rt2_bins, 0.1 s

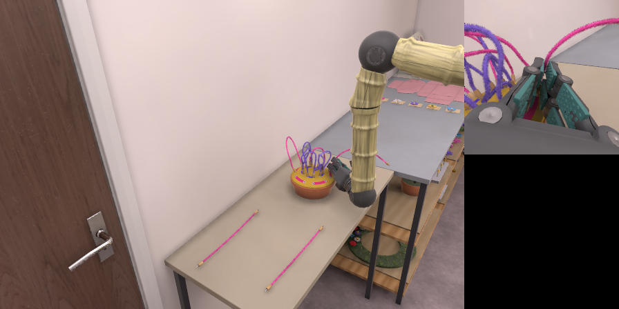R 748 -326 105, 73 -68 -3, -59 -61 -53, 7. Base. Camera 281 865 847, 56 -68 -48, -79 -61 -8

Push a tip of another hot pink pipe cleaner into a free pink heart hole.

0 129 130 125 129 130 129 255 128 128 128
